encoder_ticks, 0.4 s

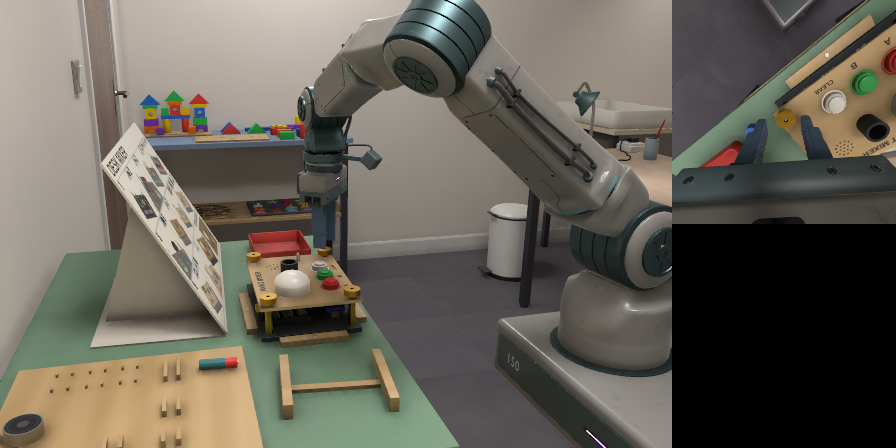R joints -7 47 -76 107 49 69 128, 395 -336 90, 0 0 -100, 56 83 0, 39. Torso joints 435. Base. Camera 640 666 423, -25 -93 -29, -97 26 0
1973,2582,1184,3261,2611,2829,3500,39,435,0,0,2048

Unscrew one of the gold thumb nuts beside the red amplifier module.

1956,2668,1121,3276,2701,2880,3889,39,434,0,0,2048
